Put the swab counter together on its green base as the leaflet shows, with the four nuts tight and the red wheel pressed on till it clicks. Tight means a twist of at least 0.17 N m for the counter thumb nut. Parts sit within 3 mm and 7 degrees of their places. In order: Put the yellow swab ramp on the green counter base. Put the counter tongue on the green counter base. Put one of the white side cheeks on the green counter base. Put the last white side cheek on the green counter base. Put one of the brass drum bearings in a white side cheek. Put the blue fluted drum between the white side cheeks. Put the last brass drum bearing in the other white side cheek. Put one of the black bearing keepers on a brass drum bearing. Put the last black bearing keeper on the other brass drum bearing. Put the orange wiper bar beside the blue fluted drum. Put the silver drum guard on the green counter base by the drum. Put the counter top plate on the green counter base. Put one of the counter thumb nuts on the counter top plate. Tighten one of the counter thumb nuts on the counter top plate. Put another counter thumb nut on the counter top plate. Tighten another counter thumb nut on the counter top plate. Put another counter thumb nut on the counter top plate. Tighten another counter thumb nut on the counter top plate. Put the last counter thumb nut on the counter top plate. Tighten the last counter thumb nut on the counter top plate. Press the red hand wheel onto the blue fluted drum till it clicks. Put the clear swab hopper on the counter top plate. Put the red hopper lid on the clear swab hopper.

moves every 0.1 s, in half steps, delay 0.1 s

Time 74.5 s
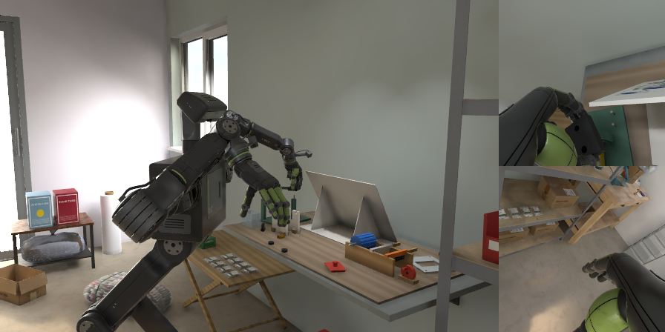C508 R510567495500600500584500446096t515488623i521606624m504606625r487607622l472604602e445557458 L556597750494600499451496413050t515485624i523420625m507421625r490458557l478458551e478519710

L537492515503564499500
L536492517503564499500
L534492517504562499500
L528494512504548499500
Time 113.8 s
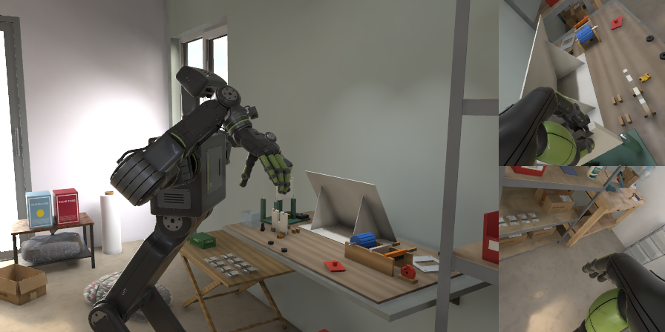C508 R510548495500600500584500446096t515488623i521606624m504606625r487607622l472604602e445538458 L538592745499600500432500573004t516464624i524445626m507445625r490457556l478458551e465539723

L501508496
L501508498
L501510498t505473488m498514493
L500498500
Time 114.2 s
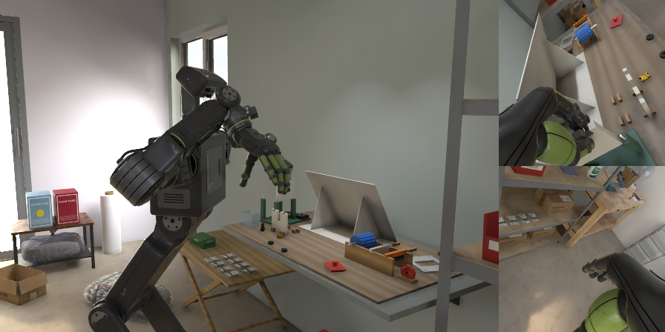C508 R509548495500600500584500446096t515488623i521606624m504606625r487607622l472604602e445538458 L539593744499600500432500573004t516464624i524445626m507445625r490457556l478458551e465539723

hold
L500498500
hold
hold
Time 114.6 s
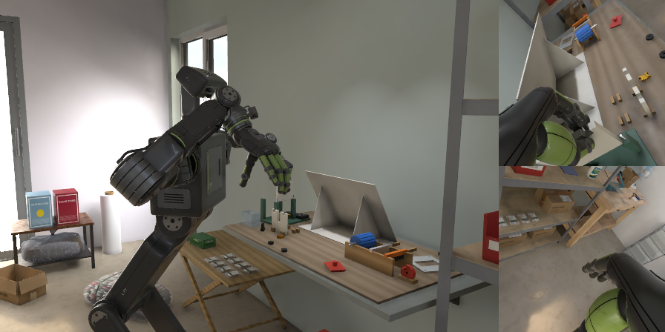C508 R510548495500600500584500446096t515488623i521606624m504606625r487607622l472604602e445538458 L539593745499600500432499574004t516464624i524445626m506445626r490457556l478458551e465539723

hold
Li496516493
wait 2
L501494498
L499492497
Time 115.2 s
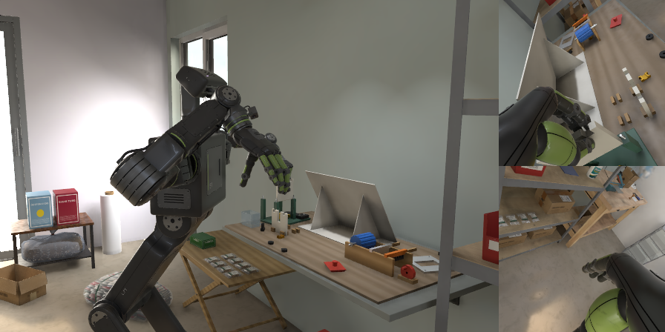C508 R510548495500600500584500446096t515488623i521606624m504606625r487607622l472604602e445538458 L539593745499600500432499573004t516464624i526446626m506445626r490457556l478458551e465539723

L499492497
hold
L501496498
hold
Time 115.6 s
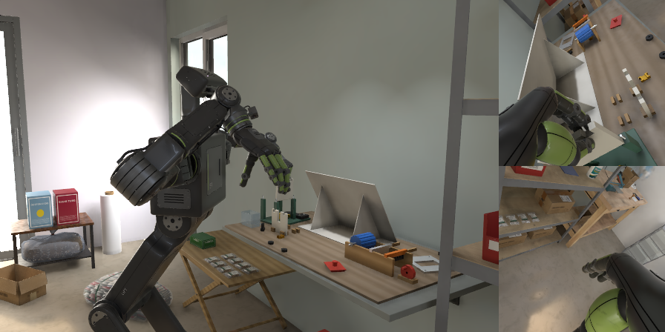C508 R510548495500600500584500446096t515488623i521606624m504606625r487607622l472604602e445538458 L538592745499600500432499573004t516464624i526446626m506445626r490457556l478458551e465539723

hold
L501498498500500494500
L503502499500500489500
L503504499499500491500
L501506498
